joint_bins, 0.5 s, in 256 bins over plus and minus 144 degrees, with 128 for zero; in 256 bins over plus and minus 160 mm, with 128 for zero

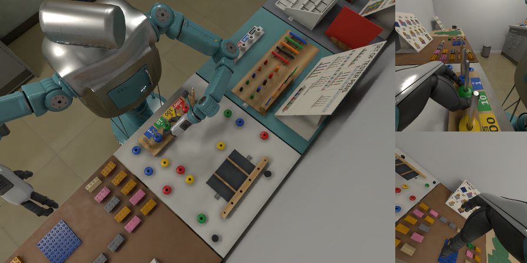R joints 30 114 25 105 113 -88 24, 394 -408 1218, 0 0 -100, 100 0 0, 96, tips 15 -12 123, 21 106 124, 4 106 125. L joints 72 35 -67 107 105 -64 5, 378 6 896, -60 -23 -77, -37 93 0, 20, tips 15 -22 124, 15 -70 125, 7 -45 62. Torso joints 218. Base. Camera 709 -135 1882, -22 21 -95, 68 73 1

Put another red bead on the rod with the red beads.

128 128 128 128 128 128 128 255 128 128 128 128 128 128 128 128 128 129 128 129 126 130 126 127 75 128 132 128 128 123 128 128 128 133 128 128 128 128
